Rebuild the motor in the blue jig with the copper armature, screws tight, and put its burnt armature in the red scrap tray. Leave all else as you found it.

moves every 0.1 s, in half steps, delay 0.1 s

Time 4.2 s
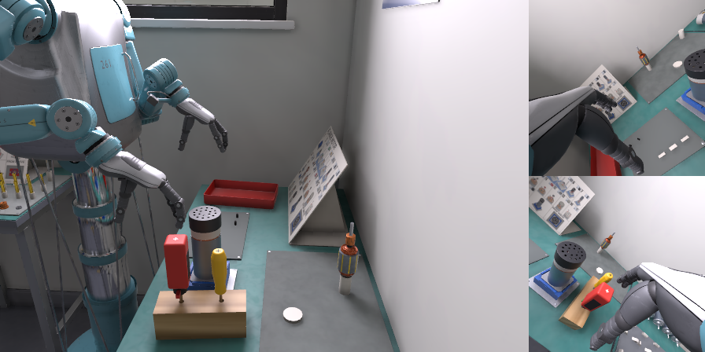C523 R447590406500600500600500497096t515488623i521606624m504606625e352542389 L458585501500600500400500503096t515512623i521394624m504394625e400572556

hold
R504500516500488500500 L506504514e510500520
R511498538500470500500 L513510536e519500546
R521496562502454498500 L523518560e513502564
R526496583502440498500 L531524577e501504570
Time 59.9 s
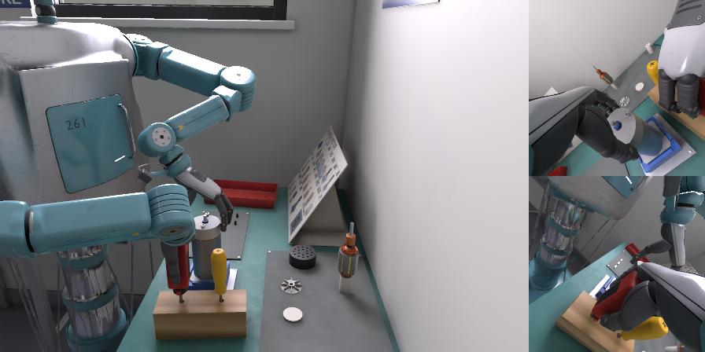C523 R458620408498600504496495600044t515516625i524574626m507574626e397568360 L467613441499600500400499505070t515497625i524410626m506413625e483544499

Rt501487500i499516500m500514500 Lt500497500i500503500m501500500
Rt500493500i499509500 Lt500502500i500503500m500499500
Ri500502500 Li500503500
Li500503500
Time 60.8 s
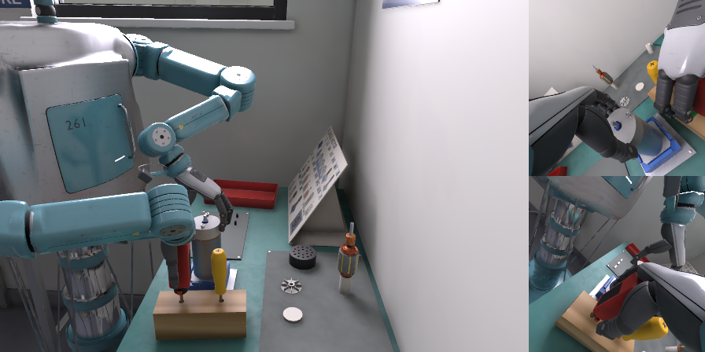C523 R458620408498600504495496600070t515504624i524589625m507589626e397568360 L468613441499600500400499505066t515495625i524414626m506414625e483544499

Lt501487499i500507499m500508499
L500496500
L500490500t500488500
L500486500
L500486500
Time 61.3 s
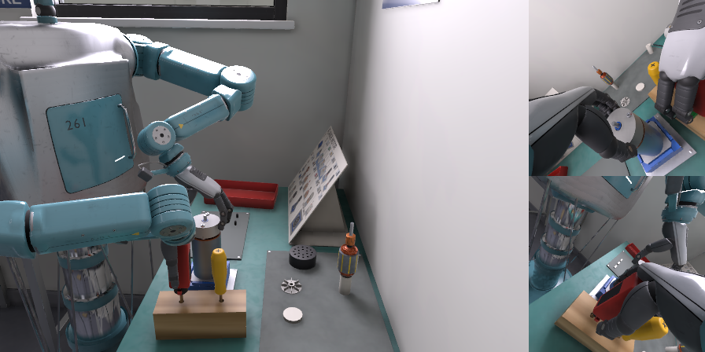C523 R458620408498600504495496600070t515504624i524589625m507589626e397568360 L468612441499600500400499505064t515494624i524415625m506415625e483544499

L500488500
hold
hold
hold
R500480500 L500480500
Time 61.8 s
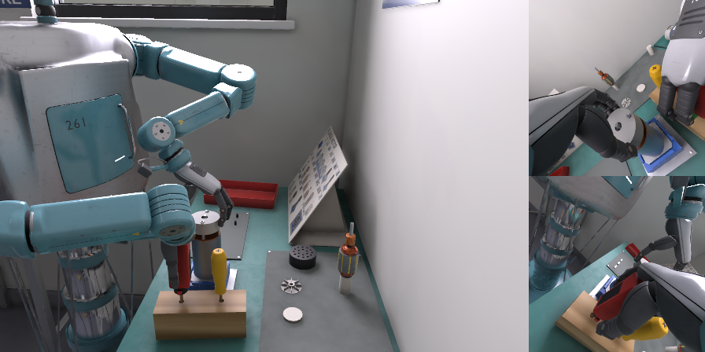C523 R458620408498600504495496600070t515504624i524589625m507589626e397568360 L468610441499600500400499505064t515495625i524416625m506415625e483543500

R500456500e502480484 L500458500
R500430500e504470479 L505446507e511456504
R500414500e507466480 L511448519e512438512
R502404499 L527468547e516446548
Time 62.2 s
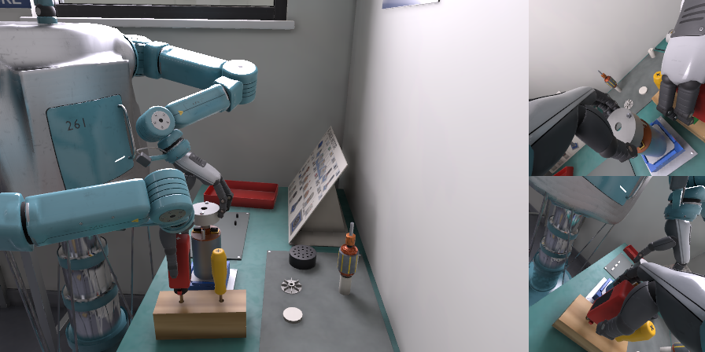C523 R458611408498600504495496600070t515504624i524589625m507589626e398564357 L468602442499600500400499505064t515495625i524416625m506415625e485538500

R507408497500502500500 L541492576
R529434486497508499500 L546510591
R549464477493514499500 L542524593
R546484476493512499500 L532546584502500499500
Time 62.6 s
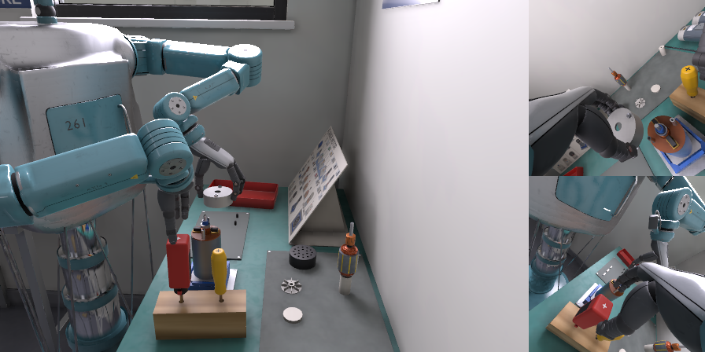C523 R460593406499600503498497600070t515504624i524589625m507589626e401557355 L475599456499600500400499505064t515495625i524416625m506415625e488531516

R532494484497508497500 L520564576
R516498491 L510576568
R506500498499502498500 L503582564
R502500499 L500586561
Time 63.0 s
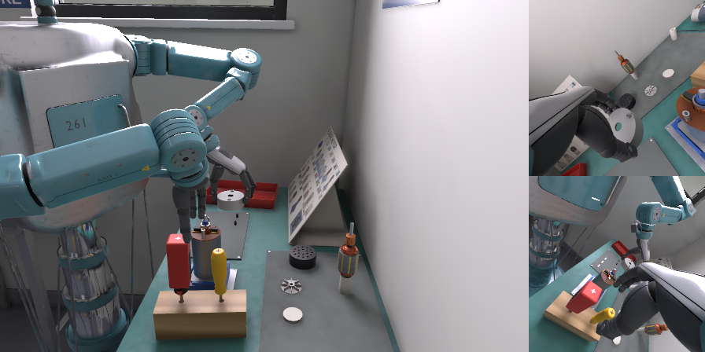C523 R468591403500600500505500600070t515504624i524589625m507589626e404554356 L480612473499600501400499505064t515495625i524416625m506415625e485537534

L499588559
L493588555e467556549
L487588551e467554540
L486582543e474546524
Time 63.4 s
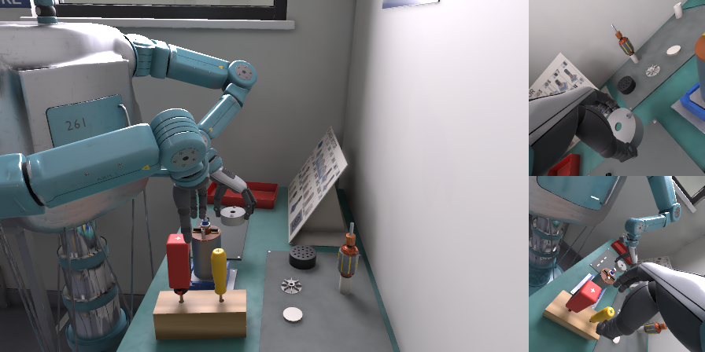C523 R468591402500600500505500600070t515504624i524589625m507589626e404554356 L480631485499600501400499505064t515495625i524416625m506415625e480547545

L487574532e475544517
L492558517e480536509
L498540505e489524496
L500526500
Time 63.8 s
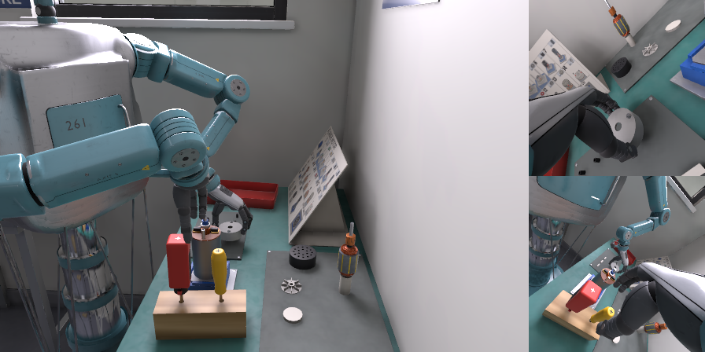C523 R468591403500600500505500600070t515504624i524589625m507589626e404554356 L477647492499600501400499505064t515495625i524416625m506415625e474556548

L499520498
hold
L500504500
L500500500
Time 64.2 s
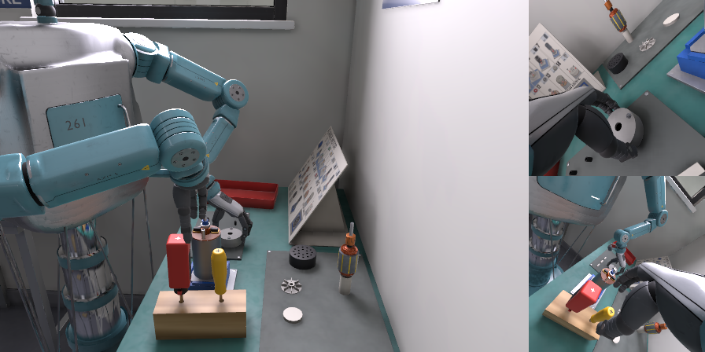C523 R468591402500600500505500600070t515504624i524589625m507589626e404554356 L477651492500600501400500505064t515495625i524416625m506415625e474559547

hold
Lt501490500i499504500m500505499
Lt500497500i500501500m500502500
Lt500501500i500499500m500499500
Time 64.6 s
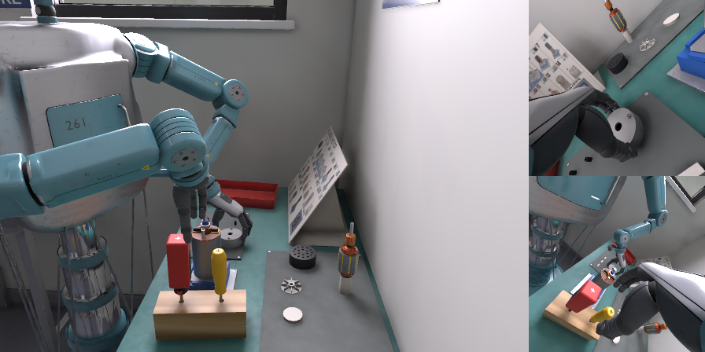C523 R468591403500600500505500600070t515504624i524589625m507589626e404554356 L477651492500600501400500505064t515495625i524416625m506415625e474559547

Lt500501500i500499500m500499500
Lt500502500i500498500m500498500
Lt500502500i500497500m500497500
Lt500503500i500497500m500497500
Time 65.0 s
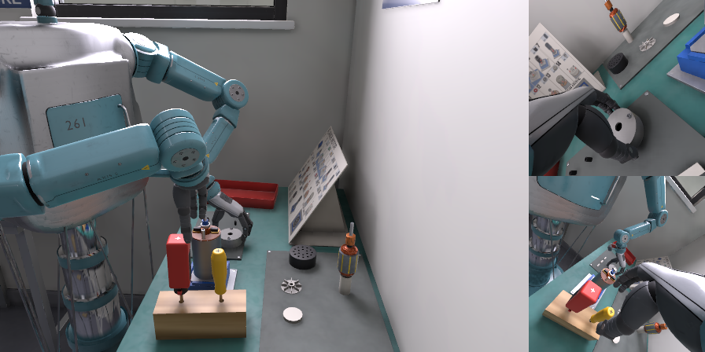C523 R468591403500600500505500600070t515504624i524589625m507589626e404554356 L477651492500600501400500505069t515497625i524414625m506413625e474559547

Lt500502500i500496500m500496500
L500496500t500499500i500496500
L500480500
L501458497i500499500m500499500
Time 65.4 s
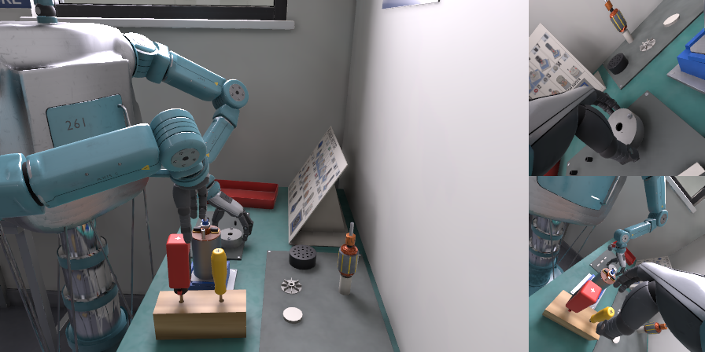C523 R468591403500600500505500600070t515504624i524589625m507589626e404554356 L477651492500600501400500505074t515499625i524409625m507409625e474559547

L506432489e512464512
L511414476e518458505
L515410463e518460497
L513412453e520466485
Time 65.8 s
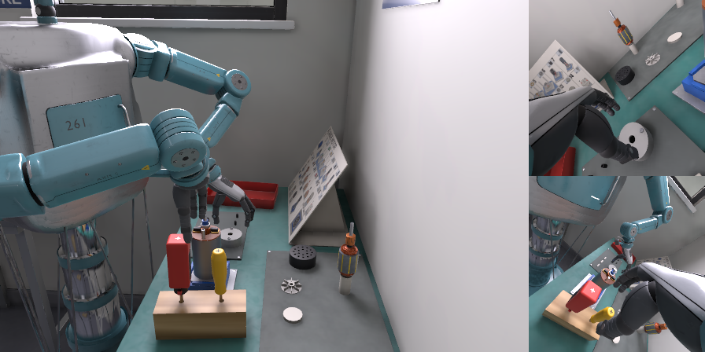C523 R468591403500600500505500600070t515504624i524589625m507589626e404554356 L479635489500600500400500505074t515497625i524408625m507409625e476552549

L508416447e524470470
L503420442e526476458
L501422436e526478450
L498424434e526476439
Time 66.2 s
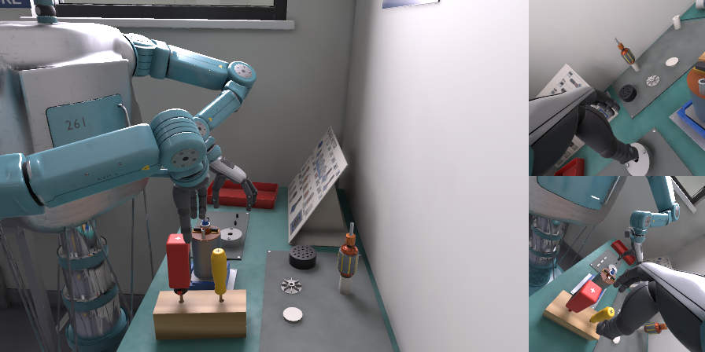C523 R468591403500600500505500600070t515504624i524589625m507589626e404554356 L480617477500600500400500505074t515497625i524408625m507409625e480546544

L489432429e526476428
L482442423
L473462416
L463482414
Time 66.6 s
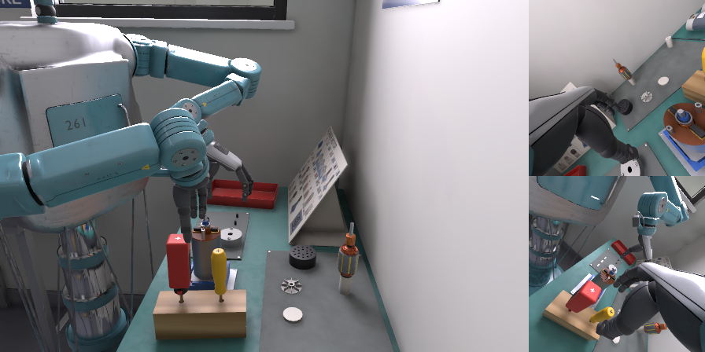C523 R468591403500600500505500600070t515504624i524589625m507589626e404554356 L478603461500600501400500505074t515497625i524408625m507409625e485541528

L458498418e497506397
L459506426e493490403
L470506445e494478424
L481504467e493478449
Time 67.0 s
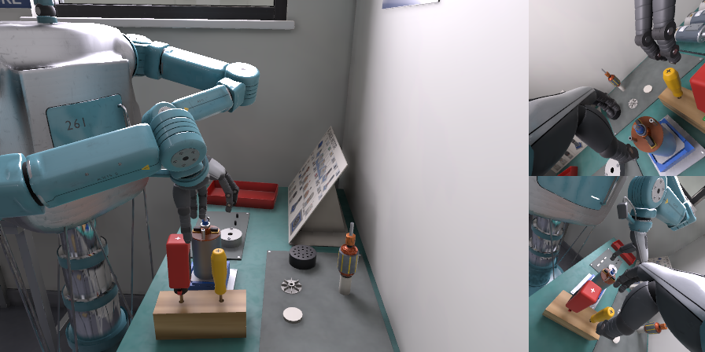C523 R468591402500600500505500600070t515504624i524589625m507589626e404554356 L469603444500600501400500505074t515497625i524408625m507409625e485542506

L491502484e499484478
hold
hold
hold
hold
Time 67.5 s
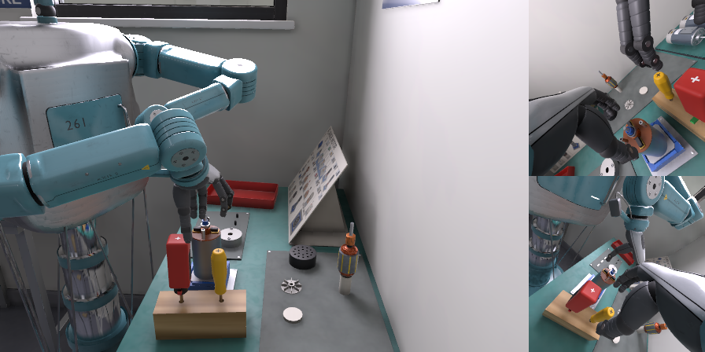C523 R468591403500600500505500600070t515504624i524589625m507589626e404554356 L467603441500600501400500505074t515497625i524408625m507409625e484539499

L500508500t500495500i500507500m500506500
L498516501t500489500i500513500m500511500
L498520501t500489500i500513500m500512500
L500518500497502499500t500489500i500513500m500512500
L500518500t500490500i500511500m500512500
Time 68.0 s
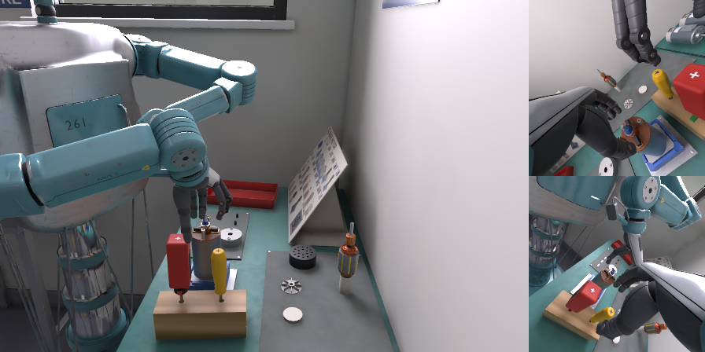C523 R468591403500600500505500600070t515504624i524589625m507589626e404554356 L467606441500600501400500505055t515489625i524420625m507418625e484541499

L500518500t500491500i500505500m500505500
L500516500t500492500i500504500m500505500
L500516500t500497500m500503500
L500514500t500500499i499500500m500501500
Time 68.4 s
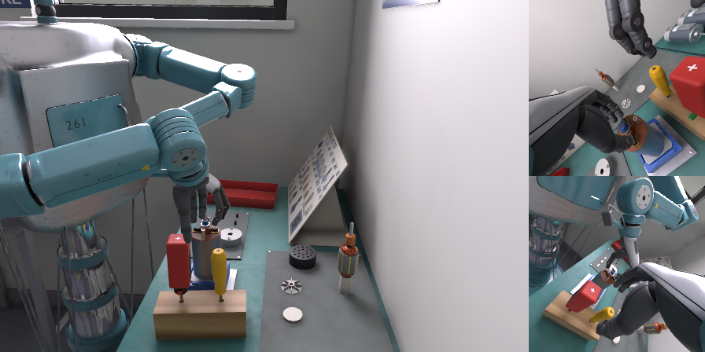C523 R468591403500600500505500600070t515504624i524589625m507589626e404554356 L467610441500600500400500506035t515478625i524429625m506428625e483543500

L500512500t500496499i499503500m500503499
Lt500498500i500501500m500501500
Lt500497500i500501500m500502500
Lt500494499i500502499m500503499
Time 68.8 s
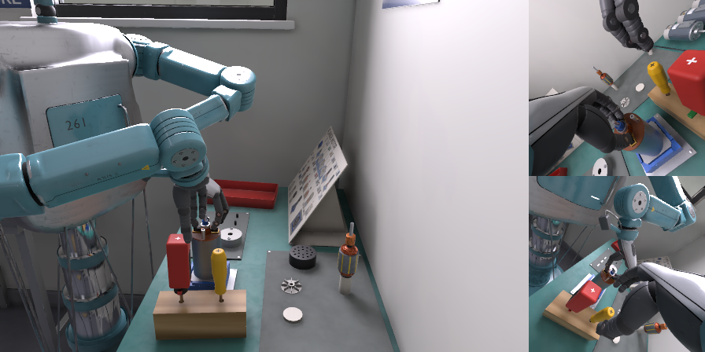C523 R468591403500600500505500600070t515504624i524589625m507589626e404554356 L467612441500600500400500506029t516475624i523431625m506431625e483544500

Lt500501500i500499500m500499500
Lt500499500i500501500m500502500
Lt500498501i500503501m500503501
hold
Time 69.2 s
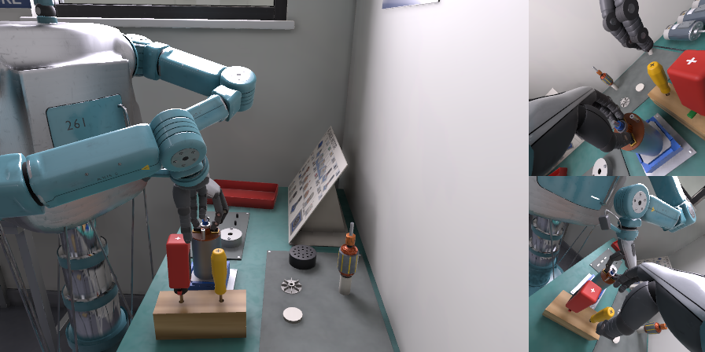C523 R468591403500600500505500600070t515504624i524589625m507589626e404554356 L467612441500600500400500506026t515473624i524432625m506432625e483544500

Lt500496500i500504500m500504500
Lt499495500i500505500m500505500
Li500505500m500505500
Lt500501500i500505500m500501500
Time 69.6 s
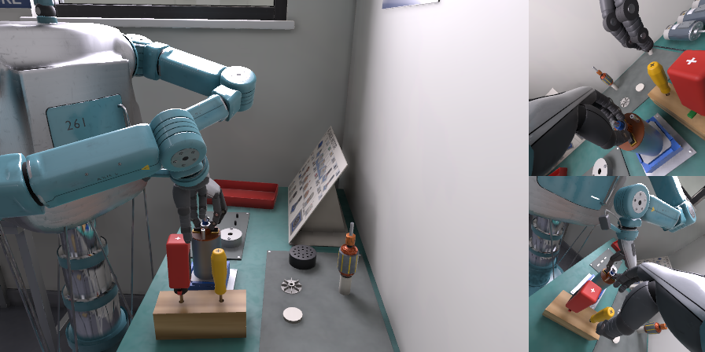C523 R468591403500600500505500600070t515504624i524589625m507589626e404554356 L467612441500600500400500506017t515470625i524437626m506437626e483544500

Lt500497499i500501499m500501499
Lt501492498i500502499m500503499
Lt501489497m500504498
Lt501492498m500503499
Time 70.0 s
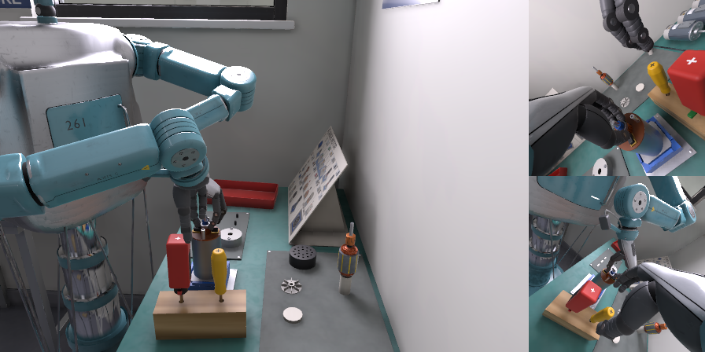C523 R468591403500600500505500600070t515504624i524589625m507589626e404554356 L467612441500600500400500506016t515469624i524438625m507438625e483544500

L500492500t500492498i499504499m500504498
L500480500
L500462500e506474498
L502452506
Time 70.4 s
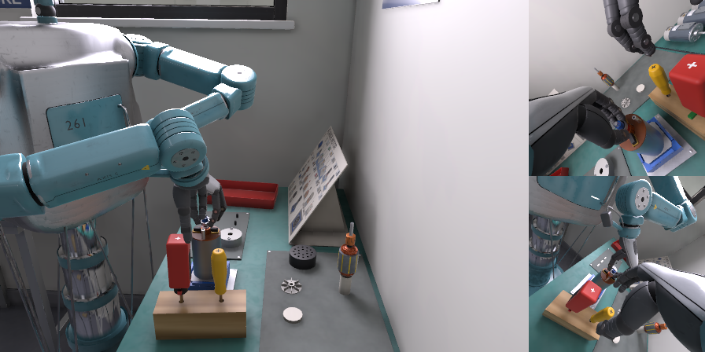C523 R468591403500600500505500600070t515504624i524589625m507589626e404554356 L467609441500600500400500506015t515468624i524438626m507438625e483543500

L510462533t501492498
L518480566m499505499
L516502589t501491498e512490584
L511526596i499505498e505502587
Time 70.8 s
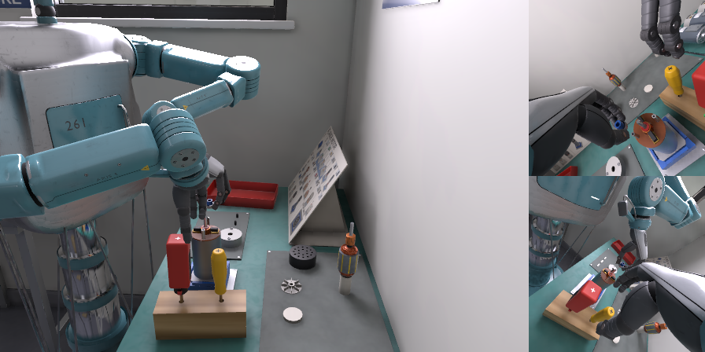C523 R468591402500600500505500600070t515504624i524589625m507589626e404554356 L470602451500600499400500506015t515468624i524438626m506438625e486538507

L497550589t501490497m500505498e497520575
L484568579e490536559
L477576573e486542548
L475578569t501491498i499504499e483544542
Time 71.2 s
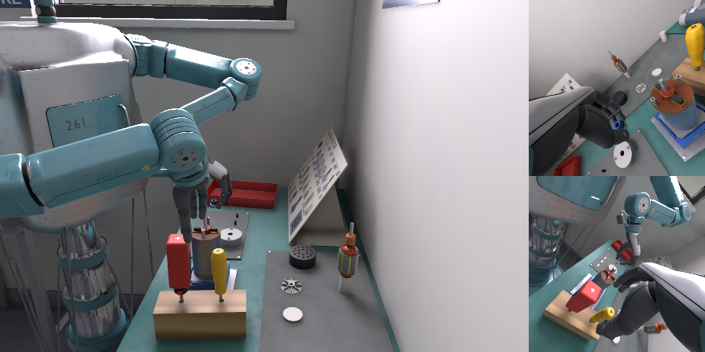C523 R468591402500600500505500600070t515504624i524589625m507589626e404554356 L468614469500600499400500506015t515468624i524438625m506438626e486542524

L473578568t501493498i499503499m500504498
L469578565e469560555
L464578563e452572566
L463580561e444570572
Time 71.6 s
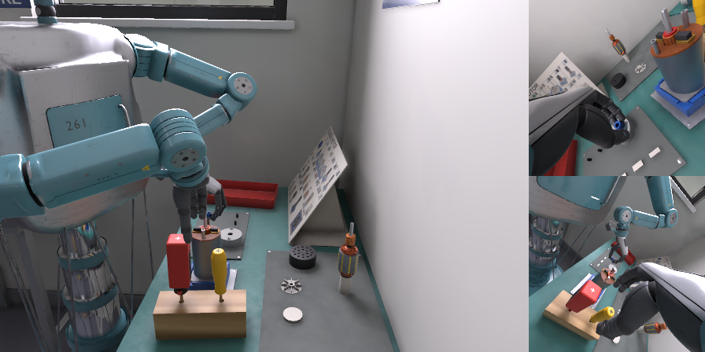C523 R468591402500600500505500600070t515504624i524589625m507589626e404554356 L462631484500600500400500506015t516468624i524438625m506439625e481552534

L466576554e441560565
L474570542500498500500t500491497i500504499e444550552
L484558524t500490497i499505499m500505498e464534527
L494544507t501489497
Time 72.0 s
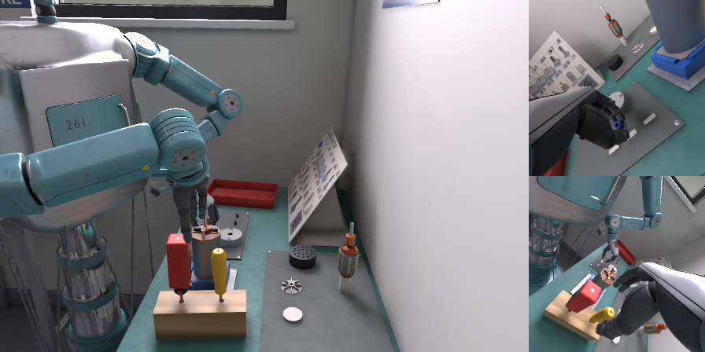C523 R468591403500600500505500600070t515504624i524589625m507589626e404554356 L455647494500600500400500505015t516468624i524438625m506438625e469566547

L500530500
L499520498
L500510500
hold
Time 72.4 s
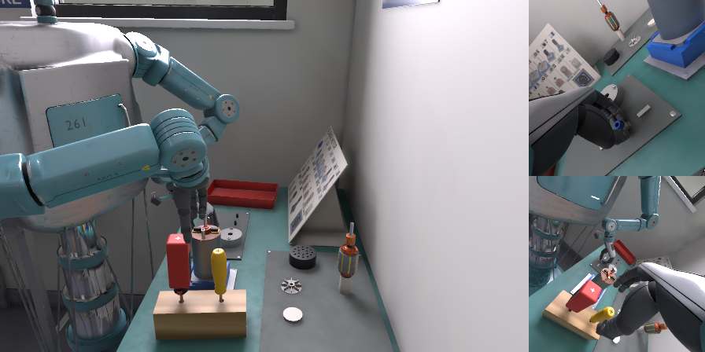C523 R468591403500600500505500600070t515504624i524589625m507589626e404554356 L455653494500600500400500505015t516468624i523438625m506438625e466569547

hold
Lt500495499i500503499m500503499
Lt499500500i500501500m500501500
Lt500501500i500499500m500499500
Lt500501500i500498500m500498500
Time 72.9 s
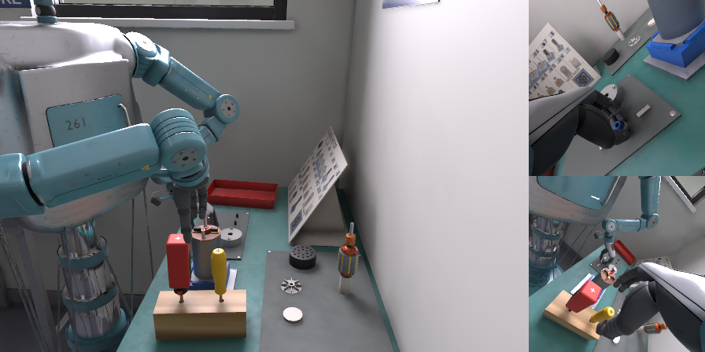C523 R468591403500600500505500600070t515504624i524589625m507589626e404554356 L455653494500600500400500505016t515469624i524438625m506438625e466569547

Lt500501500i500497500m500497500
Lt500502500i500497500m500497500
Lt500507500i500493500m500493500
hold
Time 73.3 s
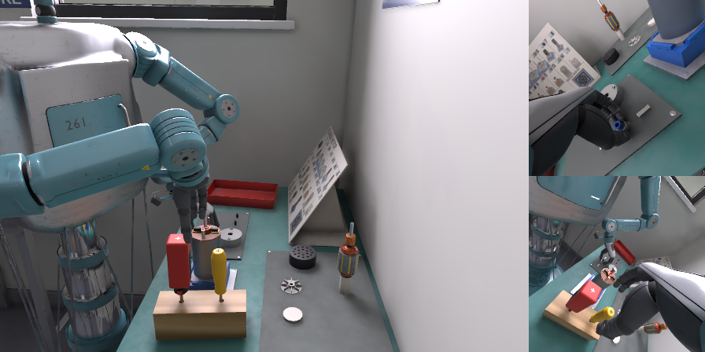C523 R468591403500600500505500600070t515504624i524589625m507589626e404554356 L455653494500600500400500505020t515471624i524435625m506435625e466569547

hold
hold
hold
hold
L500492500
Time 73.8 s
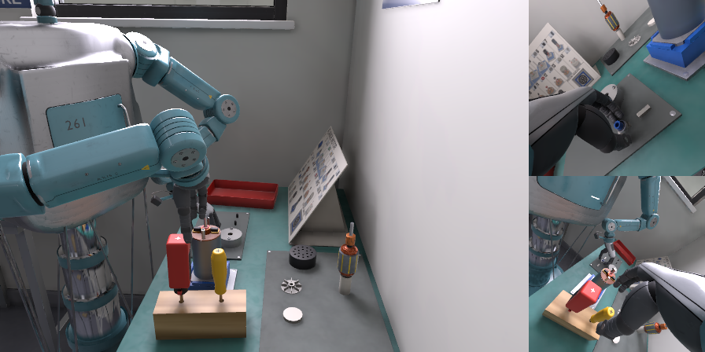C523 R468591403500600500505500600070t515504624i524589625m507589626e404554356 L455653494500600500400500505033t515477624i524429625m506429625e466569547

L500476500
L505456491
L513442475e518480497
L519440463e524480485
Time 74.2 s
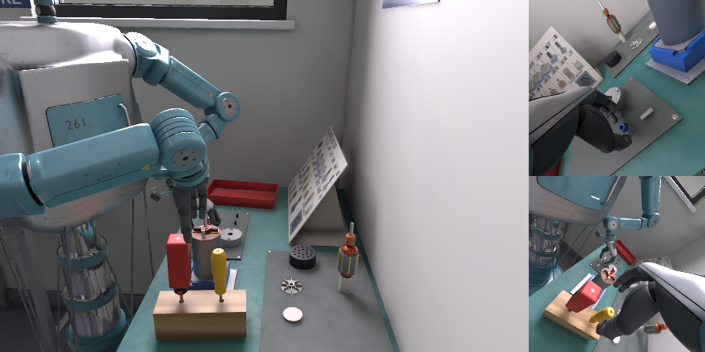C523 R468591403500600500505500600070t515504624i524589625m507589626e404554356 L456648494500600500400500505033t515477624i524429625m506429625e467568549

L522448460e522484480
L520460465e517488479
L513472475
L506484484
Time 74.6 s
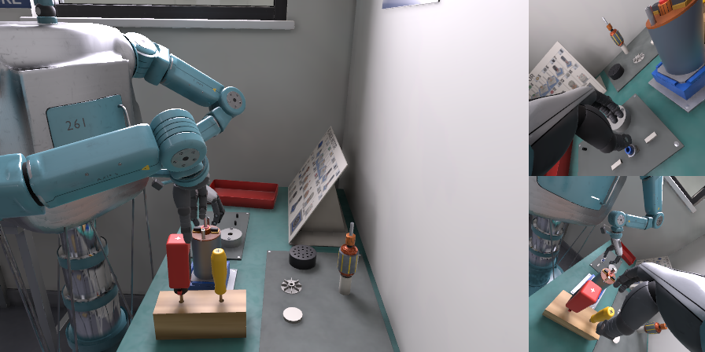C523 R468591402500600500505500600070t515504624i524589625m507589626e404554356 L460637486500600500400500505033t515477624i524429625m506429625e472564545

L503494492
hold
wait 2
Lt500501500i500498500
Lt500508501i499490502m499509494
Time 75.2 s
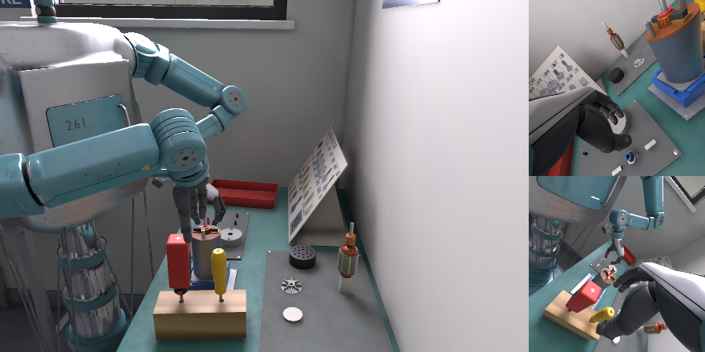C523 R468591403500600500505500600070t515504624i524589625m507589626e404554356 L461635484500600500400500505033t515477624i524429625m506429625e472564543

Lt500521502i496477502m499522478
Lt500530499i494472499m500526459
Lt500527497i493476496m500518460
Lm500506476
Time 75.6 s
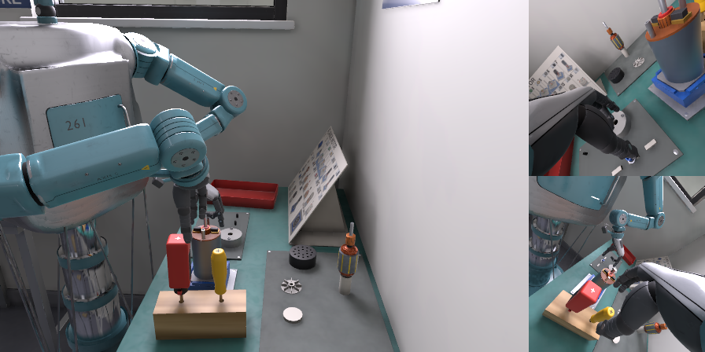C523 R468591403500600500505500600070t515504624i524589625m507589626e404554356 L461635484500600500400500505056t515500626i519404627m505455594e472564543

Li497494498m501501490
Lm501500495
Lm501499495
hold
